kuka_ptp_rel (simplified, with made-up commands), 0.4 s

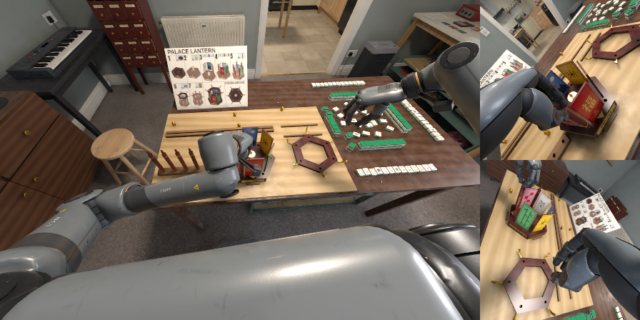R joints -13 76 27 109 107 -80 -45, 452 -443 267, 1 0 -100, 57 82 1, 11, tips 17 33 123, 25 60 125, 6 60 124, -13 40 67. L joints 38 32 -66 133 13 -87 58, 415 -65 191, 7 -2 -100, -86 51 -8, 5, tips 17 -37 123, 24 -57 124, 6 -60 125, -14 -43 56. Torso joints 646. Base. Head -8 58. Camera 119 -10 647, 53 -8 -84, -14 -99 0

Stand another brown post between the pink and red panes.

R: GRIP(10.3)
L: PTP_REL {A1 -0.52, A2 0.25, A3 -0.46, A4 -0.39, A5 -0.67, A6 0.85, A7 0.01}
L: GRIP(0.0)
